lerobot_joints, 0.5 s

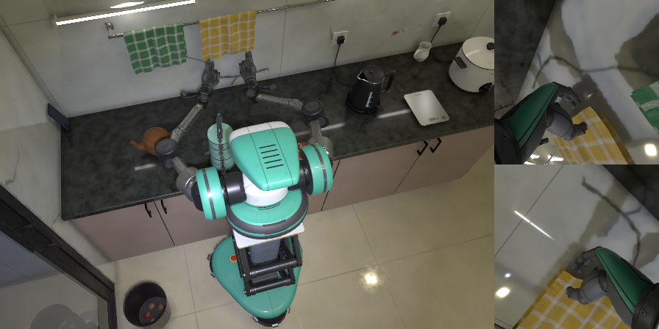R joints 89 22 -105 67 -21 -56 -63, 763 -139 1157, 70 -7 71, 71 -7 -71, 37, tips 15 21 125, 24 73 125, 6 73 125, -10 40 66, -22 39 60. L joints 79 27 -83 68 -28 -17 -74, 766 59 1148, 73 -34 59, -54 25 80, 38, tips 15 -20 124, 24 -73 125, 6 -73 125, -10 -40 66, -21 -39 59. Torso joints 299. Base. Camera -648 232 2518, 50 -13 -85, -25 -97 -1
{"right_j1.pos": 89.2, "right_j2.pos": 22.1, "right_j3.pos": -104.9, "right_j4.pos": 66.6, "right_j5.pos": -20.5, "right_j6.pos": -55.6, "right_j7.pos": -62.7, "right_grip.pos": 39, "right_thumb_x.pos": 14.9, "right_thumb_y.pos": 20.6, "right_thumb_z.pos": 124.7, "right_index_x.pos": 23.8, "right_index_y.pos": 73.0, "right_index_z.pos": 125.5, "right_middle_x.pos": 6.1, "right_middle_y.pos": 73.1, "right_middle_z.pos": 125.5, "right_ring_x.pos": -9.5, "right_ring_y.pos": 40.1, "right_ring_z.pos": 66.0, "right_little_x.pos": -21.6, "right_little_y.pos": 39.0, "right_little_z.pos": 59.5, "left_j1.pos": 78.8, "left_j2.pos": 27.3, "left_j3.pos": -83.0, "left_j4.pos": 68.4, "left_j5.pos": -28.0, "left_j6.pos": -16.6, "left_j7.pos": -73.8, "left_grip.pos": 40, "left_thumb_x.pos": 15.1, "left_thumb_y.pos": -20.3, "left_thumb_z.pos": 124.3, "left_index_x.pos": 23.7, "left_index_y.pos": -73.4, "left_index_z.pos": 125.2, "left_middle_x.pos": 6.2, "left_middle_y.pos": -73.3, "left_middle_z.pos": 125.3, "left_ring_x.pos": -9.8, "left_ring_y.pos": -39.9, "left_ring_z.pos": 66.4, "left_little_x.pos": -21.1, "left_little_y.pos": -39.3, "left_little_z.pos": 59.4, "t1.pos": 298.8, "forward.pos": 0.0, "left.pos": 0.0, "turn_left.pos": 0.0}

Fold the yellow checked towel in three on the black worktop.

{"right_j1.pos": 90.4, "right_j2.pos": 21.5, "right_j3.pos": -104.0, "right_j4.pos": 65.2, "right_j5.pos": -18.9, "right_j6.pos": -53.9, "right_j7.pos": -64.4, "right_grip.pos": 39, "right_thumb_x.pos": 15.1, "right_thumb_y.pos": 20.6, "right_thumb_z.pos": 124.7, "right_index_x.pos": 23.8, "right_index_y.pos": 73.1, "right_index_z.pos": 125.4, "right_middle_x.pos": 6.1, "right_middle_y.pos": 73.5, "right_middle_z.pos": 125.5, "right_ring_x.pos": -9.6, "right_ring_y.pos": 40.1, "right_ring_z.pos": 66.1, "right_little_x.pos": -21.4, "right_little_y.pos": 39.0, "right_little_z.pos": 59.5, "left_j1.pos": 80.8, "left_j2.pos": 24.8, "left_j3.pos": -83.3, "left_j4.pos": 63.2, "left_j5.pos": -27.2, "left_j6.pos": -13.9, "left_j7.pos": -73.5, "left_grip.pos": 40, "left_thumb_x.pos": 15.2, "left_thumb_y.pos": -20.4, "left_thumb_z.pos": 124.3, "left_index_x.pos": 23.6, "left_index_y.pos": -73.4, "left_index_z.pos": 125.2, "left_middle_x.pos": 6.1, "left_middle_y.pos": -73.3, "left_middle_z.pos": 125.3, "left_ring_x.pos": -9.8, "left_ring_y.pos": -39.9, "left_ring_z.pos": 66.4, "left_little_x.pos": -21.6, "left_little_y.pos": -39.4, "left_little_z.pos": 59.4, "t1.pos": 298.8, "forward.pos": -0.1, "left.pos": -0.1, "turn_left.pos": 0.0}
